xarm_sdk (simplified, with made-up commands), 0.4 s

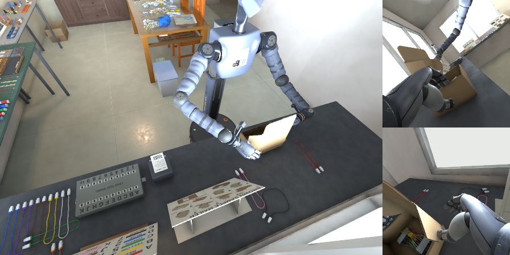R 609 -145 152, -13 75 -65, 99 17 0, 57, tips 13 12 124, 21 84 125, 4 84 125, -13 85 122, -27 86 109. L 506 157 70, 2 -68 -73, 1 73 -68, 38, tips 15 -20 125, 21 -72 125, 3 -74 125, -12 -75 122, -28 -77 109. Base. Camera 929 -693 1012, -55 25 -80, 39 92 2
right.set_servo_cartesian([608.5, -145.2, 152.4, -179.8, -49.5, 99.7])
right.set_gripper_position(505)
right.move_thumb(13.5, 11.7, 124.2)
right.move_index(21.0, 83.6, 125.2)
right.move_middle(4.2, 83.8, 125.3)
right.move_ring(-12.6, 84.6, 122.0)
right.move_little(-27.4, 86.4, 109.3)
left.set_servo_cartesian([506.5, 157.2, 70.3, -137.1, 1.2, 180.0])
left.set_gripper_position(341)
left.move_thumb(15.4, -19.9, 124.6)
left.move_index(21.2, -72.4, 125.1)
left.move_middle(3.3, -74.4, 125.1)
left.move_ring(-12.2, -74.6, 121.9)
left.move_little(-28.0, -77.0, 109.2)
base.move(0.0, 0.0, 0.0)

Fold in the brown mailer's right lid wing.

right.set_servo_cartesian([596.1, -108.8, 154.4, -179.8, -49.6, 100.0])
right.set_gripper_position(381)
right.move_thumb(15.5, 19.8, 124.1)
right.move_index(21.1, 73.6, 125.2)
right.move_middle(4.2, 73.8, 125.3)
right.move_ring(-12.6, 75.1, 122.0)
right.move_little(-27.5, 76.9, 109.3)
left.set_servo_cartesian([507.8, 158.4, 47.8, -140.1, -0.5, 180.7])
left.set_gripper_position(206)
left.move_thumb(15.5, -19.9, 124.6)
left.move_index(21.2, -67.8, 124.4)
left.move_middle(4.3, -48.8, 116.4)
left.move_little(-27.9, -77.1, 109.2)
base.move(-0.2, 0.0, 0.0)
